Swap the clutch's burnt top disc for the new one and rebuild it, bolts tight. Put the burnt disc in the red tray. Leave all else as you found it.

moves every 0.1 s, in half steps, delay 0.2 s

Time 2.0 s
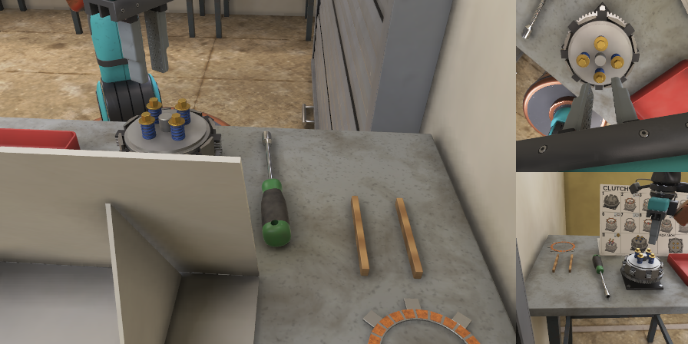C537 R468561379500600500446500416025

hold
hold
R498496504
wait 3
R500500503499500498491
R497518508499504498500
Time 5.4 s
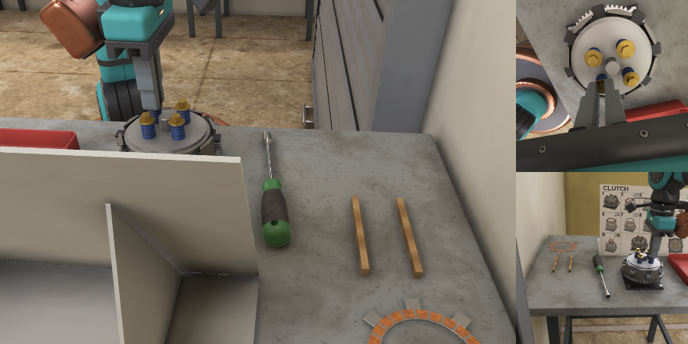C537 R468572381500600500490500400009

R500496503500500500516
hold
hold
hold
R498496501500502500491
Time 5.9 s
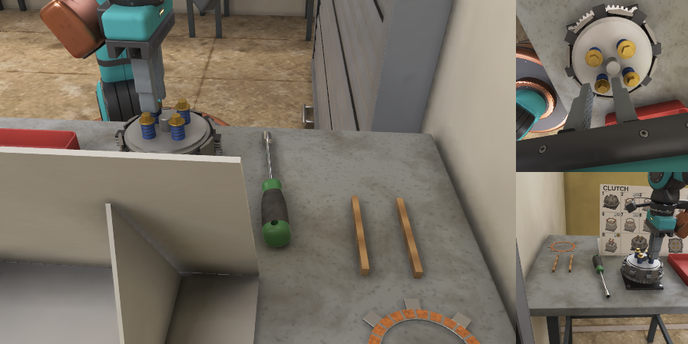C537 R468572382500600500491500400025

R499480498500516500500
R499466493500534500500
R498464470500556500500
R495476449500570500500
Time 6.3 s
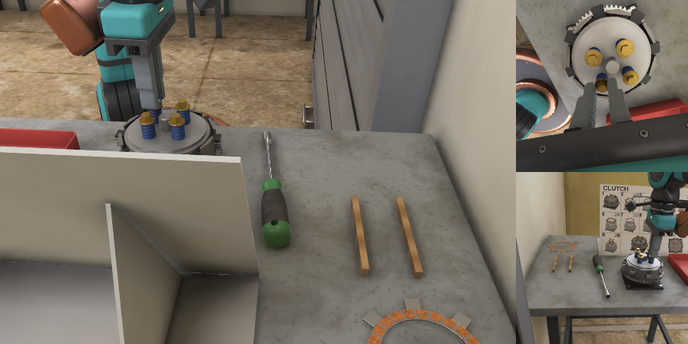C537 R468571381500600500487500401016

R495498446500568500500
R496516459500556500500
R497526479499538498500
R499526493
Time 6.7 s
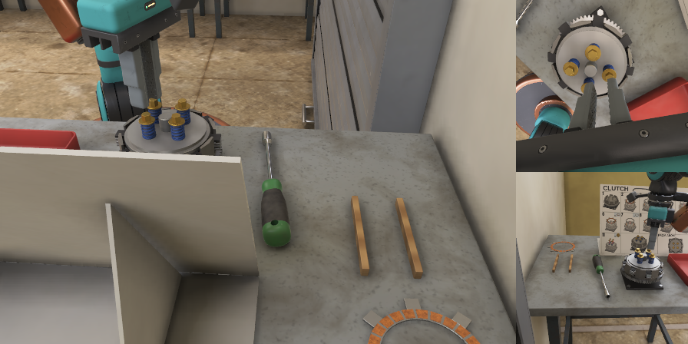C537 R467568374500600500454500411016

R499518498
R498508501500504500500
hold
hold
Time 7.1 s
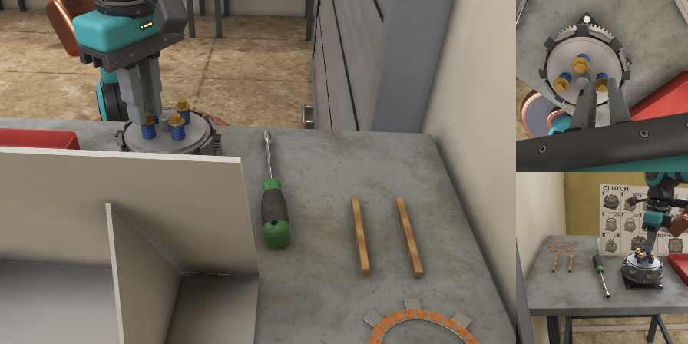C537 R467572372500600500443500418016

hold
R500498503500500500484
hold
hold
hold
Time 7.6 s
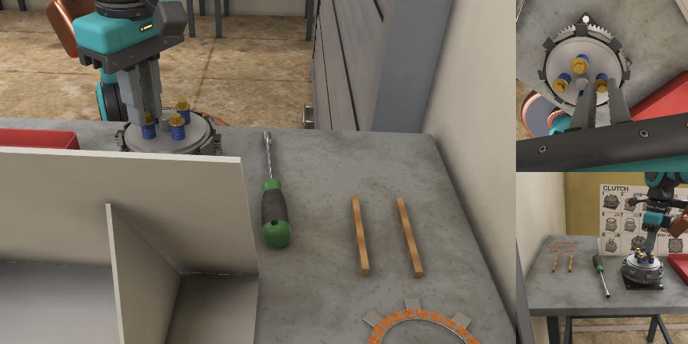C537 R467572372500600500443500418011

R500500503500498500500
R500504503500494500500
R501506502500486500500
R501508502500472500500
R501508502500454500500
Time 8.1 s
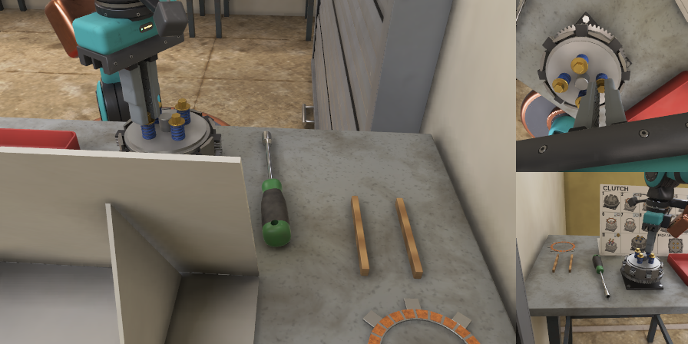C537 R467572372500600500443500418009

R501508502500420500500
R500508503500386500500
R500506503500362500500
R500506503500352500500
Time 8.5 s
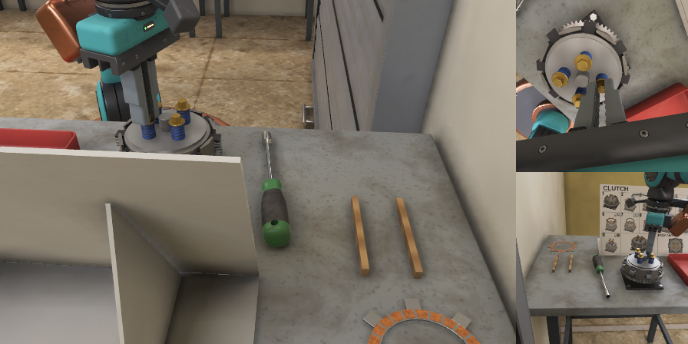C537 R467572372500600500462500407009

R500506503500348500500
R500506503500346500500
R500504503500346500500
R500504503500346500500
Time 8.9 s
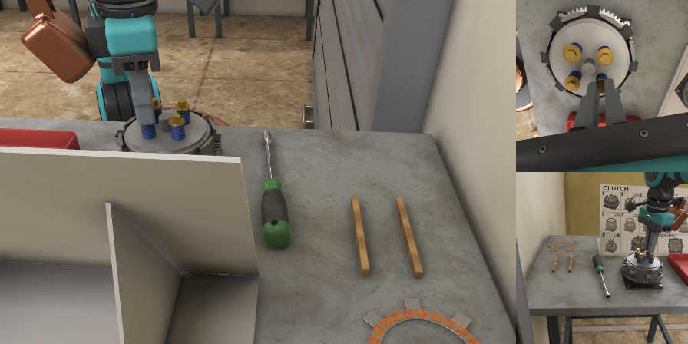C537 R467572372500600500537500407009

R500502503500346500500
R500502503500346500500
R498500504500346500500
R498500504500346500500
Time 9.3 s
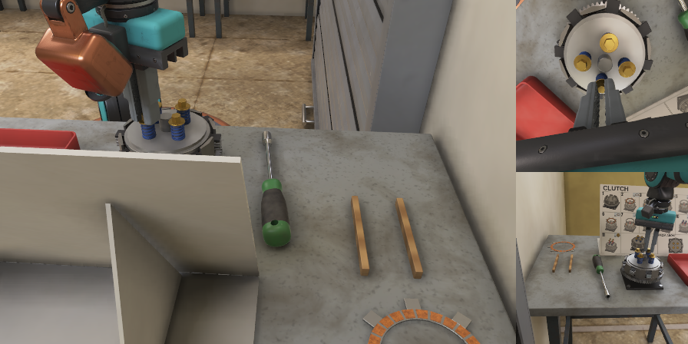C537 R467572372500600500593500464009

R498498504500346500500
R498498504500346500500
R498498504500346500500
R498498504500346500500
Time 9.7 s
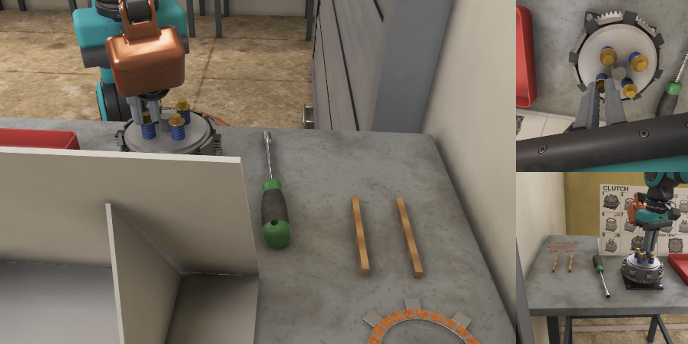C537 R467572372500600500589500545009

R498498504500346500500
R497498503500346500500
R497498503500346500500
R497498503500346503500
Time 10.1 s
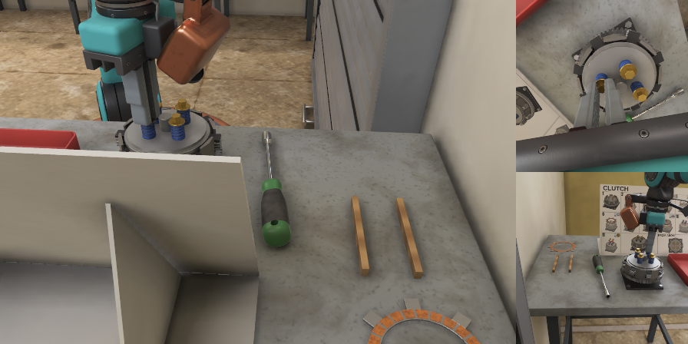C537 R467572372501600500527500596009

R497498503498346501500
R497498503498352501500
R497498503500382500500
R498498501501416502500
